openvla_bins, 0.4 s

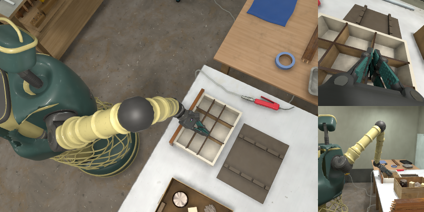R 233 136 1410, 72 58 38, -53 82 -23, 5. Base. Camera 2260, -11 -33 -94

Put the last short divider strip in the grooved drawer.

128 128 128 128 129 130 46 128 128 128
